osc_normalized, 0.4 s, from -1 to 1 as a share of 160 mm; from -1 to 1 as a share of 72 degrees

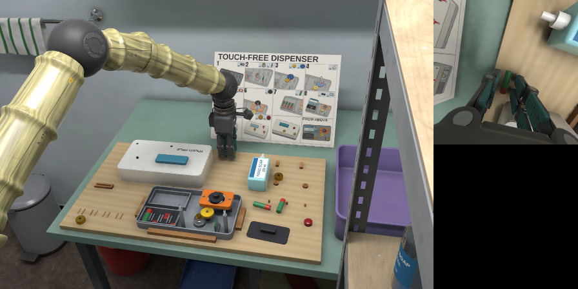R 823 -639 48, 0 1 -100, -99 16 0, 30. Base. Camera -252 -736 866, 80 10 -59, 6 -99 -8

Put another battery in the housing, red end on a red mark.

[0.001, -0.003, -0.044, 0.000, 0.000, 0.000, 0.46, 0.000, 0.000, 0.000]
